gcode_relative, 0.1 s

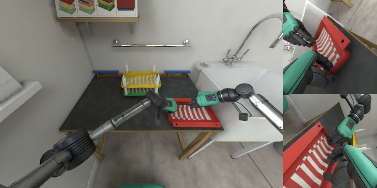R 531 -320 70, 43 1 -90, 0 100 1, 24, tips 15 27 125, 23 66 125, 6 66 125, -10 40 66, -21 39 60. L 532 -161 23, 42 -1 -91, 1 100 -1, 7, tips 15 -36 124, 24 -58 126, 6 -58 126, -10 -40 66, -21 -39 60. Base. Head 0 33. Camera 167 0 512, 73 0 -68, 0 -100 0

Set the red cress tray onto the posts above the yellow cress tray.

T2 G91 G1 X0.0 Y0.0 Z0.0 A0.0 B0.0 C0.0 S3.2
T2 M100 (index) 0.0 -3.9 0.1
